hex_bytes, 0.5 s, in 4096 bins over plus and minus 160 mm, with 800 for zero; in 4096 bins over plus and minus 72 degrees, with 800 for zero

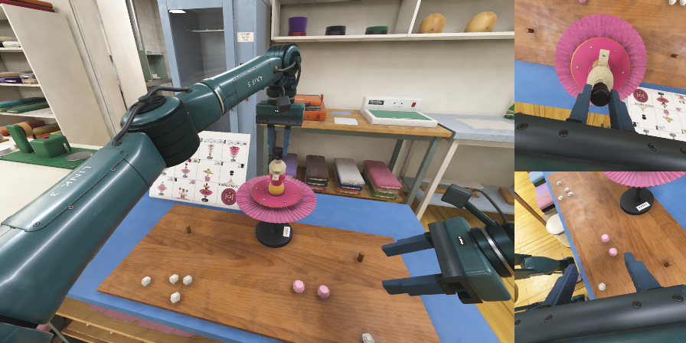R 233 315 228, -63 71 33, 46 0 89, 70. L 56 213 499, 0 100 -1, -96 0 27, 26. Base. Camera 527, 0 49 87, 100 0 0

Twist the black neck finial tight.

8008008008008008005DD7FE8067F880180295FFF7800800800
